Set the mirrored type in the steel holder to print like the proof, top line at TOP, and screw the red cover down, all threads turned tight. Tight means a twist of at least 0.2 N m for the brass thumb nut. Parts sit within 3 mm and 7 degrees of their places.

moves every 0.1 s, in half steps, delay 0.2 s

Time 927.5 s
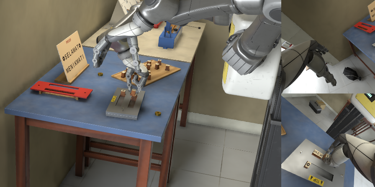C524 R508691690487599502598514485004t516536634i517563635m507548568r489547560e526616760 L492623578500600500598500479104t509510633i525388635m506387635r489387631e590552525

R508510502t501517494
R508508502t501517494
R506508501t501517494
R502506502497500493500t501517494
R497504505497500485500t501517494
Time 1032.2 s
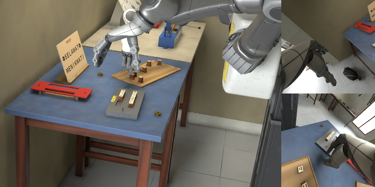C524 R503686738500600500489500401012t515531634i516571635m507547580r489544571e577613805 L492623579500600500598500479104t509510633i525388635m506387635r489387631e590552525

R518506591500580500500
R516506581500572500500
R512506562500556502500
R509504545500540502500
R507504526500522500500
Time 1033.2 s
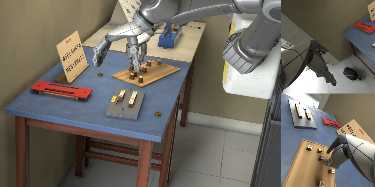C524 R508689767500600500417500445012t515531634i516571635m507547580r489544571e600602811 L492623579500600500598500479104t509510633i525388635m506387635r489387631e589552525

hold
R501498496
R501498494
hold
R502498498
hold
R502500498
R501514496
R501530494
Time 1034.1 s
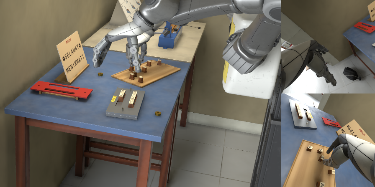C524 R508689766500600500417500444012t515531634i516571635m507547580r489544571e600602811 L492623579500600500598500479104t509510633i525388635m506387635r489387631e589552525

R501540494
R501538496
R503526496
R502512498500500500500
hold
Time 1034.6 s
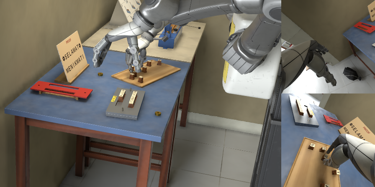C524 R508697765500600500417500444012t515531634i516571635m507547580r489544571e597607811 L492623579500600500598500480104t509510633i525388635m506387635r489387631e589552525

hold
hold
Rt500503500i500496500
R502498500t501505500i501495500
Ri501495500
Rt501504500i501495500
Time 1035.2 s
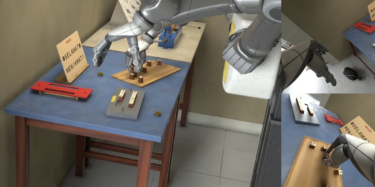C524 R508698765500600500417500444008t516533634i516568636m507547580r489544571e597607810 L492623579500600500598500479104t509510633i525388635m506387635r489387631e589552525

Rt500501500i500498500
Rt501507498i501492498m500500499r500500499
Rt501514495i502486495m500500496r500500497
Rt502517494i503483493
R502490498t501516494m500500497r500500497
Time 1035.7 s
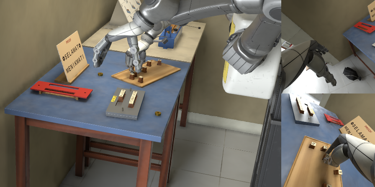C524 R508698765500600500417500444004t516536634i517565636m507547578r489544570e597607810 L492623579500600500598500479104t509510633i525388635m506387635r489387631e589552525

R502476498t502518494i503482493m500500497r500500497
R502460498t501518494m500500497r500500497
R502450498t502518494m500500497r500500497
R500456490500492500500t502518494i502483494m500500497r500501497e498480498
R497472475500478500500t502518494m500500497r500501497
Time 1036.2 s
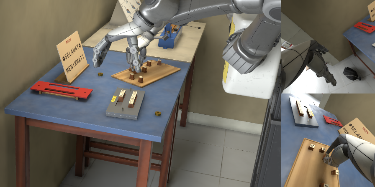C524 R508691765500600500417500444003t516536634i518564635m507547573r489544565e599603811 L492623579500600500598500479104t509510633i525388635m506387635r489387631e589552525

R493486454500460502500t502518494m500500497r500501497
R489490433501444504500t502518494m500501497r500501498
R486488416501430504500t502518494i502482493
R486488405504418503500t502517494m500501498r500502499
R484490399503412505500t502517494
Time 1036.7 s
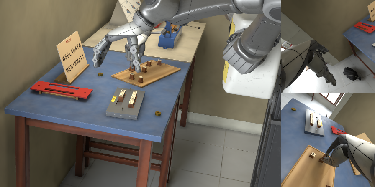C524 R506686752497600501446499416003t516537634i518564635m507548569r489545561e590607809 L492623579500600500598500480104t509510633i525388635m506387635r489387631e589552525

R482490396503412505500t502518494
R484494395505412503500t502518494
R484494395507412504500t502518494
R484496397507414504500t502518494
R484500399507414504500t502518494
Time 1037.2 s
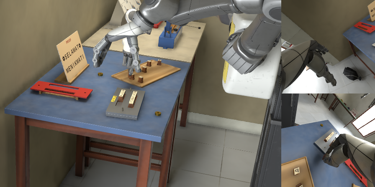C524 R501685725493600501523503403004t516537634i517564635m507548567r489547560e562617797 L492623579500600500598500480104t509510633i525388635m506387635r489387631e590552525

R484504397507414504500t502518494
R484504397509414504500t502518494e386498379
R485506401511416504500t502518494
R488506408509422504500t502517494
R491508423507436504500t502518494
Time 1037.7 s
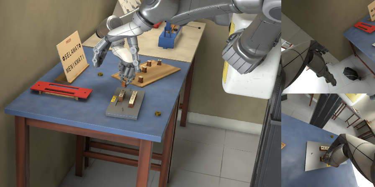C524 R496686698489599502585510449004t516537634i517564635m507548567r489547560e532618769 L492623578500600500598500480104t509510633i525388635m506387635r489387631e590552525

R493506445507452504500t502518494
R497504467505468503500t502518494
R499502484502484502500t502517494
R501500494500494500500t502517494
Rt502518494
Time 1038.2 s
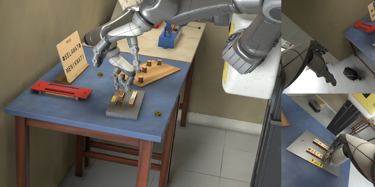C524 R494688684486599502598514487004t516537634i517564635m507548567r489547560e522617750 L492623578500600500598500479104t509510633i525388635m506387635r489387631e590552525

Rt502518494
Rt502517494
Rt502517494
Rt502517494
Rt502518494
R503498505t502518494
Rt502517494
Rt502517494
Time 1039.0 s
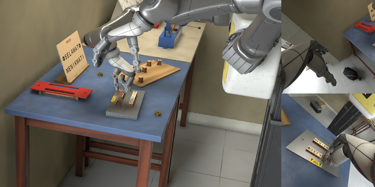C524 R494688684487599502598513487004t516537634i517564635m507548567r489547560e522617750 L492623578500600500598500480104t509510633i525388635m506387635r489387631e590552525

Rt502517494
Rt502517494
R502500500t502517494
R502508502500504502500t502517494
R502518502500506502500t502517494
R504522503t502517494
R504520503t502517494
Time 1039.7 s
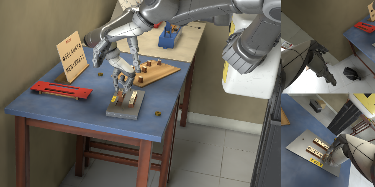C524 R494690684486599502598514485004t516537634i517564635m507548567r489547560e522618750 L492623578500600500598500480104t509510633i525388635m506387635r489387631e590552525

R505516503t502517494
R508510502t502517494
R508508502t502517494
R506506501500500498500t502517494
R502506502500500492500t502517494
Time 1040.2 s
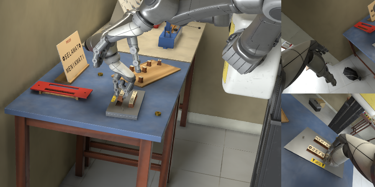C524 R495694685486599502598514484004t516537634i517564635m507548567r489547560e523621750 L492623578500600500598500480104t509510633i525388635m506387635r489387631e590552525

R497504504497500485500t502517494
R495506505497500483500t502517494
R495506505497500483500t502517494
R497504504498500489500t501517494
Rt501517494
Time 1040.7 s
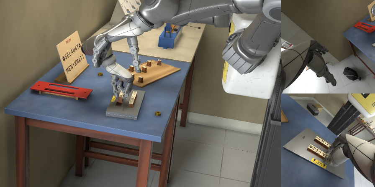C524 R494696685498600500599502484004t516537634i517564635m507548567r489547560e522625747 L492623578500600500598500480104t509510633i525388635m506387635r489387631e590552525

Rt501517494
Rt501517494
Rt501517494
Rt501517494
Rt501517494
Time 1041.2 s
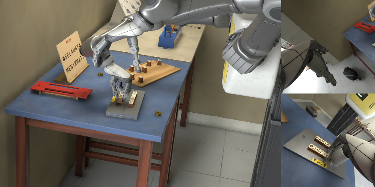C524 R494696685500600500599500484004t516537634i517564635m507548567r489547560e522625746 L492623578500600500598500480104t509510633i525388635m506387635r489387631e590552525

Rt501513496i502486495
Rt500504499i500495499
Rt500499500i500501500
hold
Ri500501500
Rt500499500
Rt500497500i500502500
Ri500503500
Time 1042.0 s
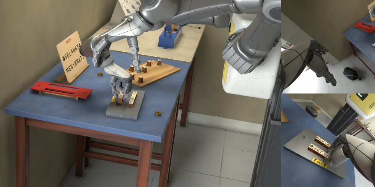C524 R494696685500600500599500484007t516535634i517567636m507548567r489547560e522625746 L492623578500600500598500479104t509510633i525388635m506387635r489387631e590552525

Rm500500501r500499501
Rt500499500m500499505r500498505
R504496501t500499500r500497507
R504486501m500499508r500498507
R502474500m500500505r500499506
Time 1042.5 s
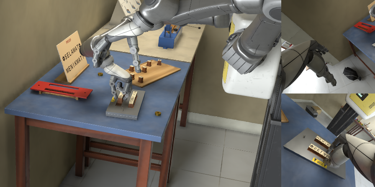C524 R494696685500600500599500484011t516532634i517570636m507547571r489545565e522625746 L492623578500600500598500479104t509510633i525388635m506387635r489387631e590552525

R502462502t500499500i500501499m499501504
R503458505m499500502
R508468522500504500500i499501500m500500502
R514484544500508500500m500500502
R520492571500514500500m500500502
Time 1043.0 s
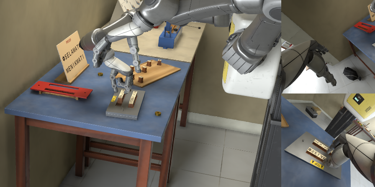C524 R495688687500600500599500483012t515531634i517571635m507547578r489544571e522620749 L492623578500600500598500479104t509510633i525388635m506387635r489387631e590552525

R526492593500518500500i500499500m500500502
R530492612500520498500
R533492621500522498500
R532494625500524500500
R534496625500524500500
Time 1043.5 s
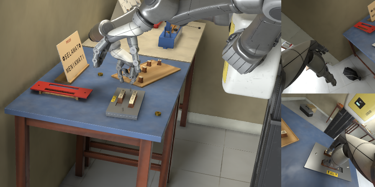C524 R501686712500600500595500468012t515531634i516571635m507547580r489544571e534618772 L492623579500600500598500479104t509510633i525388635m506387635r489387631e590552525

R534498625500522498500
R534498625500522498500
R532500623500524498500
R532502623500524500500
R534504625500522500500e570482547
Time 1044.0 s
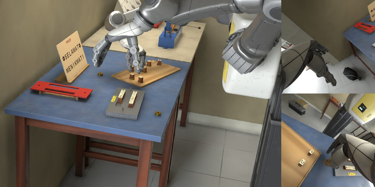C524 R509686745500600500585500448012t515531634i516571635m507547580r489544571e556615794 L492623579500600500598500479104t509510633i525388635m506387635r489387631e590552525

R534506623502522500500
R530506614502522500500
R528506604500520498500
R523506580500514498500
R515504556502510500500
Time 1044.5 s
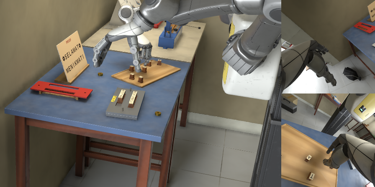C524 R517688776500600499573499432012t515531634i516571635m507547580r489544571e574611804 L492623579500600500598500479104t509510633i525388635m506387635r489387631e590553525

R508502530502506500500
R505500513502504500500
R504500503
hold
hold
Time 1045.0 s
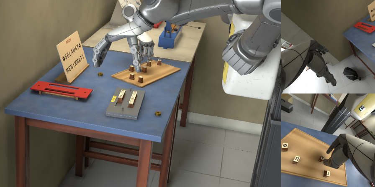C524 R519689784500600500569500428012t515531634i516571635m507547580r489544571e577611805 L492623579500600500598500479104t509510633i525388635m506387635r489387631e590553525

hold
hold
R501498496
hold
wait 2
R504514499
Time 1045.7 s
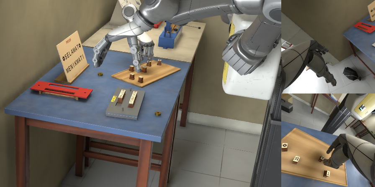C524 R519689784500600500569500428012t515531634i516571635m507547580r489544571e577611805 L492623579500600500598500479104t509510633i525388635m506387635r489387631e590553525

R507532497
R507540497
R504538499
R504526501
R504512499
